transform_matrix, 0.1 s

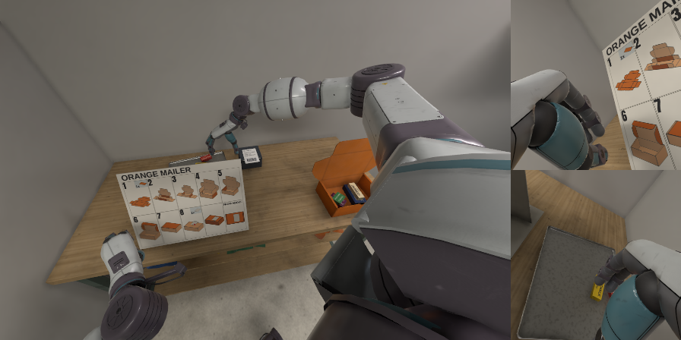R 727 -388 985, -2 0 -100, 68 73 -1, 98, tips 21 -1 154, 30 117 155, 6 117 155. L 535 92 982, 61 7 -79, -79 -7 -61, 13, tips 21 -42 153, 30 -75 154, 6 -75 154. Base. Head -42 45. Camera 124 -55 1522, 53 -47 -71, -67 -74 0
right matrix: -0.729 0.685 -0.017 0.727 0.685 0.729 0.004 -0.388 0.015 -0.009 -1.000 0.985; gripper: 0.098; thumb: 0.021 -0.001 0.154; index: 0.030 0.117 0.155; middle: 0.006 0.117 0.155
left matrix: 0.098 -0.786 0.611 0.535 -0.995 -0.073 0.066 0.092 -0.007 -0.614 -0.789 0.982; gripper: 0.013; thumb: 0.021 -0.042 0.153; index: 0.030 -0.075 0.154; middle: 0.006 -0.075 0.154
base: 0.000 0.000 0.000
head: -0.732 0.784

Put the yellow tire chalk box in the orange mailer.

right matrix: -0.746 0.665 -0.005 0.777 0.665 0.746 0.004 -0.352 0.007 0.000 -1.000 0.968; thumb: 0.022 -0.001 0.154
left matrix: 0.096 -0.787 0.610 0.535 -0.995 -0.073 0.063 0.093 -0.005 -0.613 -0.790 0.982; thumb: 0.021 -0.041 0.154
head: -0.730 0.784
